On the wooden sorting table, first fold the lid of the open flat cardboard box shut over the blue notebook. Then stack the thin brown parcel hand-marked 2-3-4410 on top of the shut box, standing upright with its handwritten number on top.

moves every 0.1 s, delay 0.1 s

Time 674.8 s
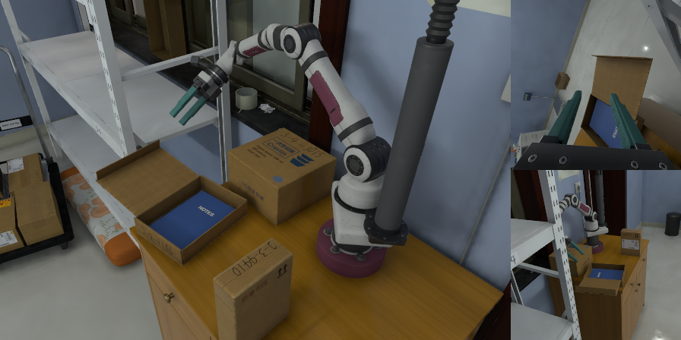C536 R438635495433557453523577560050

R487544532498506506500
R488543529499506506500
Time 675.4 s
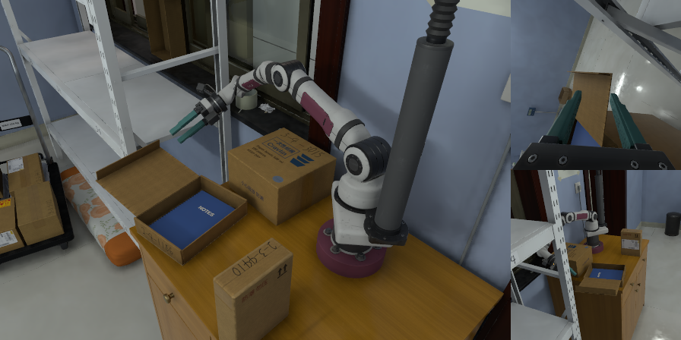C536 R432660511422547458521582553050

hold
R499500500500500500500
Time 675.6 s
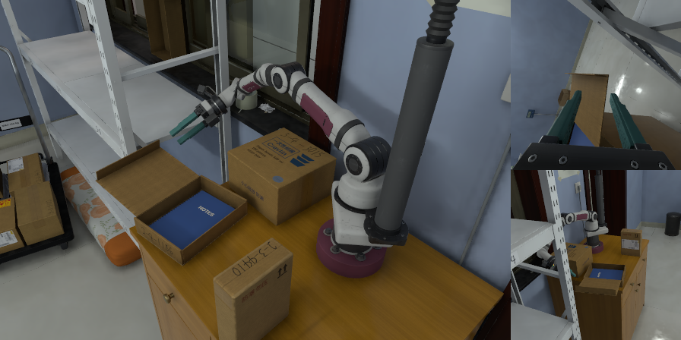C536 R432660512422547459521582553050

hold
hold
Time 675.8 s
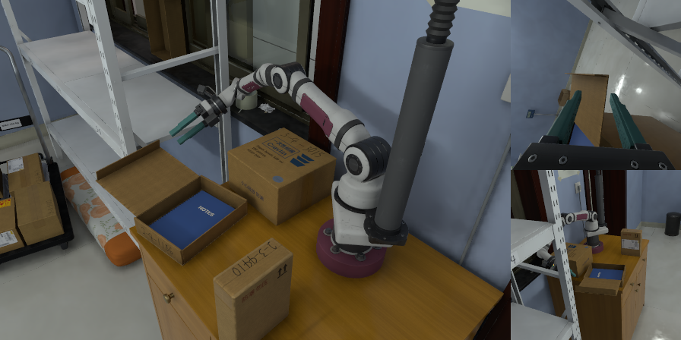C536 R431660512422547458521582553050

R499502499
R491509495
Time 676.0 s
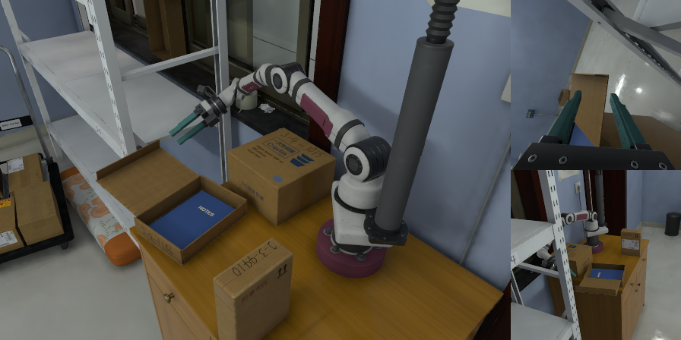C536 R431660511422547459521582553050

R482517491
R474522487
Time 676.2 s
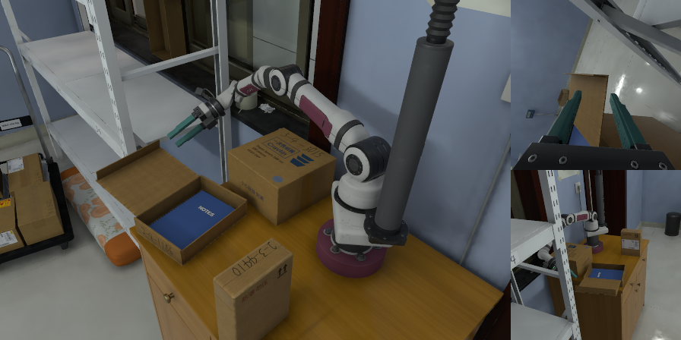C536 R429663510422547458521582553050

R471523485
R476515486502499501500
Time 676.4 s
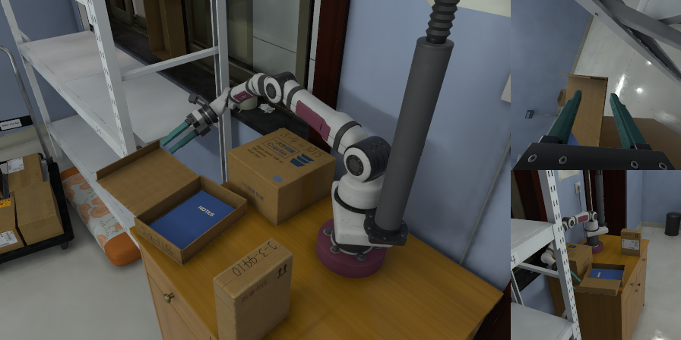C536 R421669506422547458521582553050

R484503489505498501500
R494490491509495502500
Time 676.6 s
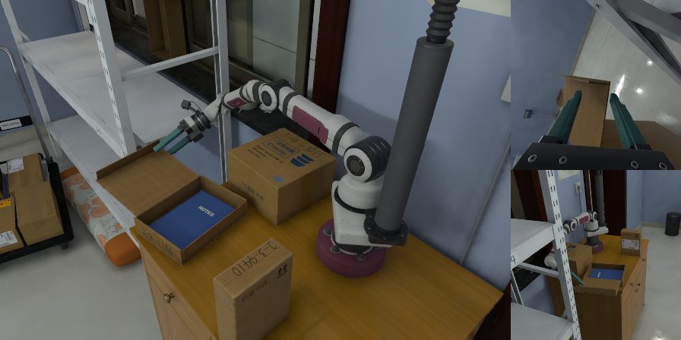C536 R418670504422547458520581555050

R502481492512493503500
R506477493514491503500
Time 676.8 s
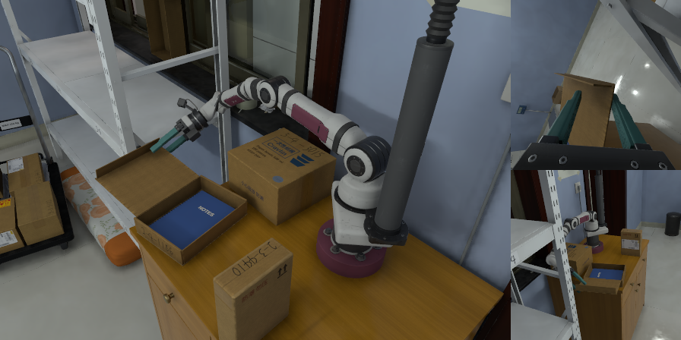C536 R418666502424550459514575564050

R508478492515490504500
R511479491515490505500
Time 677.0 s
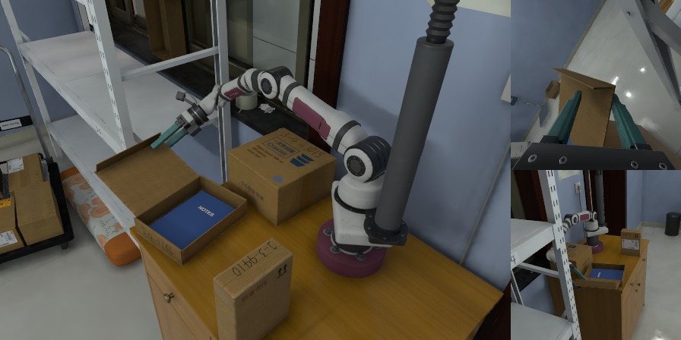C536 R419662501425552459510570571050

R513480489515490505500
R516482488515490505500
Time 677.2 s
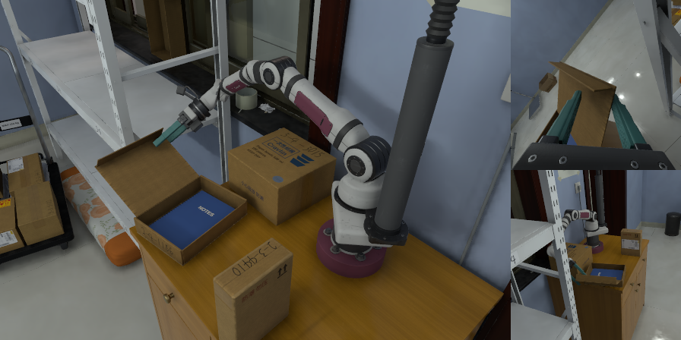C536 R422657498426554460500559581050

R519483486515489506500
R521485485514489507500
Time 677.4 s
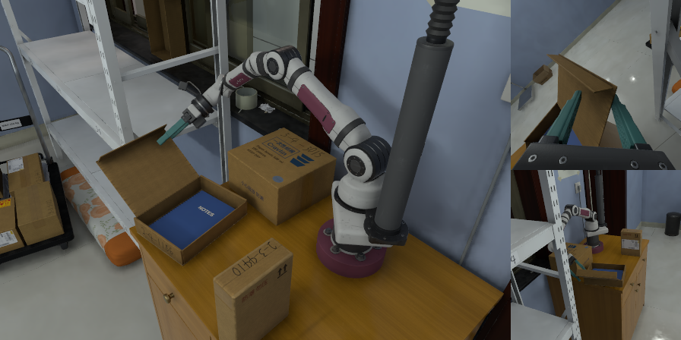C536 R425654496426555461493552585050

R522488484514490507500
R523490483515490506500
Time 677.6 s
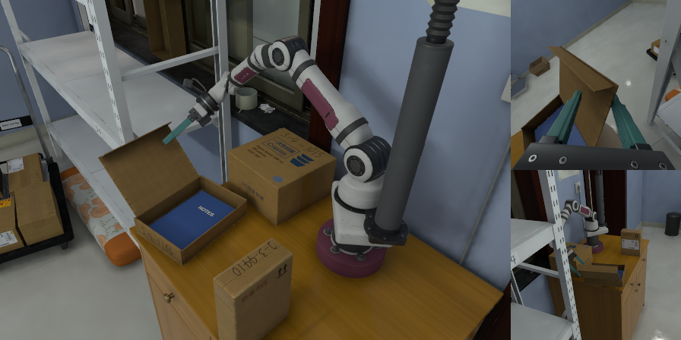C536 R430651493426555461484542590050

R522492483515490506500
R522495484515490507500
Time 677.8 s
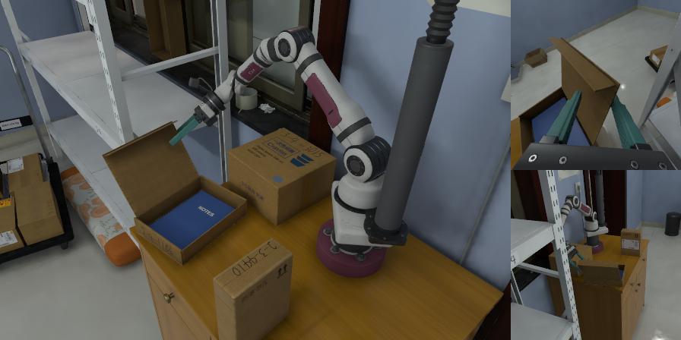C536 R435649489426556463477530592050

R521497485515490507500
R519499487514490506500
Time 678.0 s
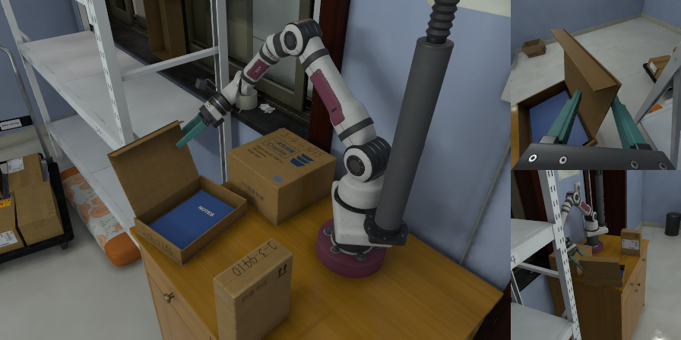C536 R441648485425556465467515593050

R518502489515490505500
R516503491515490505500
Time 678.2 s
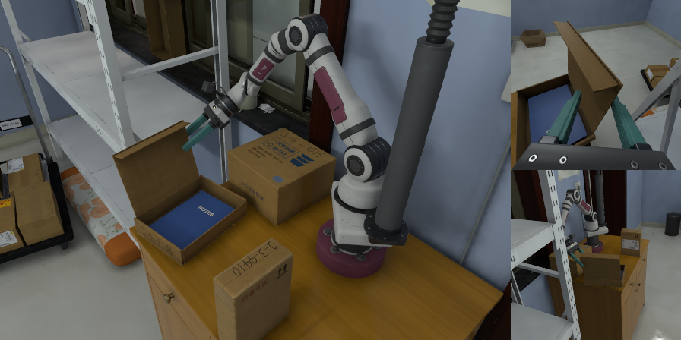C536 R444648483425556465462506592050

R514502492515490505500
R513502492515490504500
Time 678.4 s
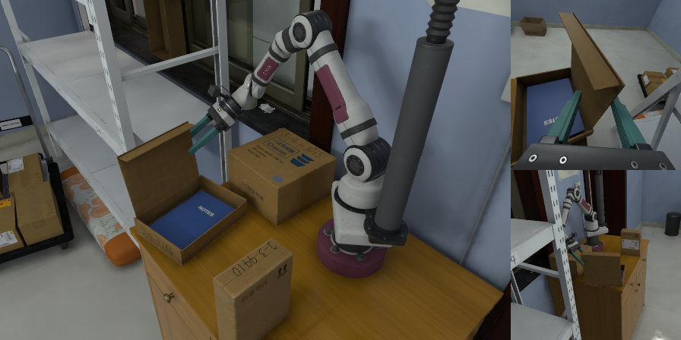C536 R447649482425557467455494589050

R514503492516490503500
R514503492516489502500
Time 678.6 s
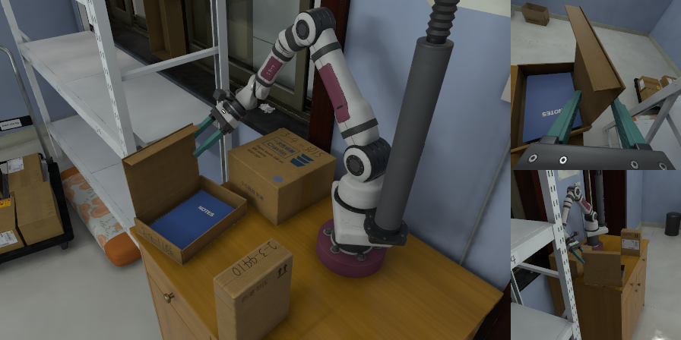C536 R451649480426559469448478583050

R515503491515489502500
R517505490515488501500
